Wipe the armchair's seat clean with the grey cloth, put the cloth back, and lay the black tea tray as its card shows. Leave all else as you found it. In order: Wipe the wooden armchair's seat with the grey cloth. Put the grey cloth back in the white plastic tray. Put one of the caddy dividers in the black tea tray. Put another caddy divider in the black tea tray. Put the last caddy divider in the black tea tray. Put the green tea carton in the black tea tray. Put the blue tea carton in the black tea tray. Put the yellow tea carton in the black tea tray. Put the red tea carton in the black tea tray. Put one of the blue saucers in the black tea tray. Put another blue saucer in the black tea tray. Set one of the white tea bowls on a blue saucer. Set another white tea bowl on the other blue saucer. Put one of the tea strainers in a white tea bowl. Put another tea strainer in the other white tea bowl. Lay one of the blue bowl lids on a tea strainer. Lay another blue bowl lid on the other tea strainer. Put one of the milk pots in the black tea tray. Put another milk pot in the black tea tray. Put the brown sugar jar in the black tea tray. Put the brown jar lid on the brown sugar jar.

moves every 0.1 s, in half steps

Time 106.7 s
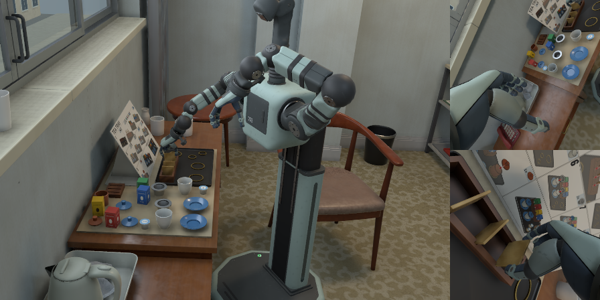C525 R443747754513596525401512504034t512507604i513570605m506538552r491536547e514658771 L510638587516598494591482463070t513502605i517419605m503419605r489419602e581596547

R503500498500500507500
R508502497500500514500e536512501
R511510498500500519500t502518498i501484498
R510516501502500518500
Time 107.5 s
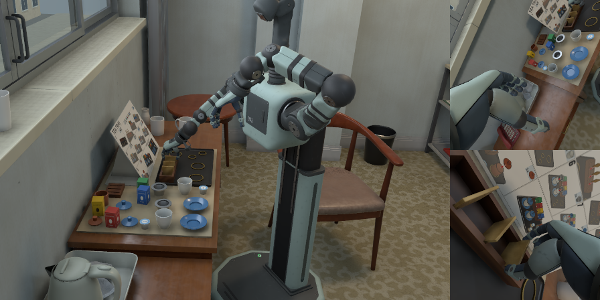C525 R445752755500597525400499504034t513507604i513570605m506538552r491536547e520662770 L510638587516598494591482463070t513502605i517419605m503419605r489419602e581596547

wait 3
Rt501509500i501492500
Rt500499500i500499500
Ri500501500
hold
Rt500499500i500501500
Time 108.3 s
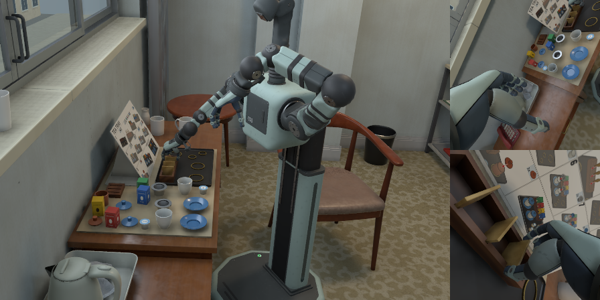C525 R445752754500597525400499504037t512505604i512572605m506538552r491536547e520662770 L510638587516598494591482463070t513502605i517419605m503419605r489419602e581596547

Ri500501500
Rt500495500i500505500
Rt500494500i500507500m500499504r500499504
Rt500496500i500505500m500498506
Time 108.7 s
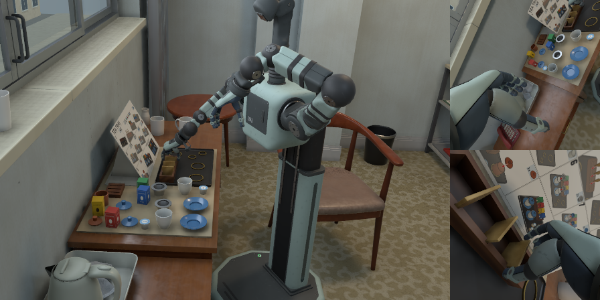C525 R445753754500597525400499504043t512502604i512576605m506538553r491536547e520662770 L510638587516598494591482463070t513502605i517419605m503419605r489419602e581596547

Rm500500506r500499504
Rm500500505r500499504
Rm500500505r500499504
R502490499r500499504
